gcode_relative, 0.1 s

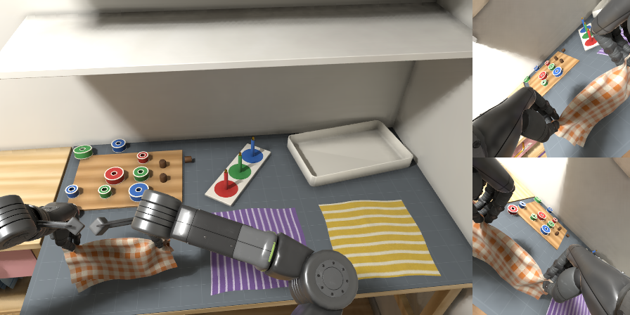R 575 -71 150, 0 -1 -100, 99 13 0, 0, tips 15 30 124, 21 44 123, 4 44 123, -12 47 122, -28 49 109. L 581 115 149, 0 0 -100, -99 16 0, 0, tips 16 -35 124, 22 -48 125, 4 -46 125, -13 -47 122, -27 -49 109. Base. Camera 39 -187 855, 74 -8 -67, -10 -100 1

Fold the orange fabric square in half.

T1 G91 G1 X0.6 Y0.0 Z4.6
T2 G91 G1 X-1.8 Y-0.5 Z5.0 A0.0 B0.0 C0.6 S0.0
